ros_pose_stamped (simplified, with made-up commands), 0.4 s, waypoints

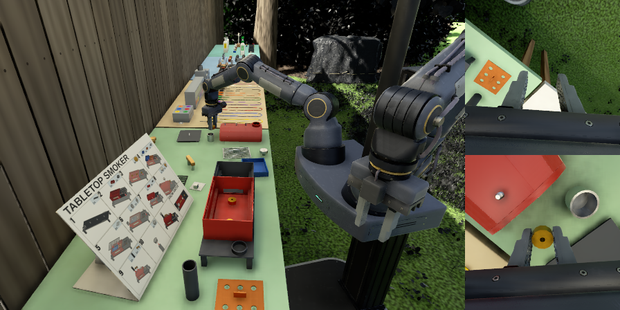R 392 -707 53, 1 0 -100, 78 62 0, 27. L 273 389 296, 0 0 -100, -34 94 0, 38. Base. Camera 618 729 675, -20 -85 -48, -97 23 -1
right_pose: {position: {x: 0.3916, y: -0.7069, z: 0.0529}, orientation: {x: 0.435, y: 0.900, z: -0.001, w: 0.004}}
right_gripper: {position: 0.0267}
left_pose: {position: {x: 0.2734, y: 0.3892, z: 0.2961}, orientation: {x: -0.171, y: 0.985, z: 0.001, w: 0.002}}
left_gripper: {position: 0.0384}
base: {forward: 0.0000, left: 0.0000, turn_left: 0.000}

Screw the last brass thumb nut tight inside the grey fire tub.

right_pose: {position: {x: 0.3914, y: -0.7051, z: 0.0762}, orientation: {x: 0.429, y: 0.903, z: 0.000, w: 0.002}}
right_gripper: {position: 0.0160}
left_pose: {position: {x: 0.2734, y: 0.3891, z: 0.2961}, orientation: {x: -0.171, y: 0.985, z: 0.001, w: 0.002}}
base: {forward: 0.0000, left: 0.0001, turn_left: 0.000}
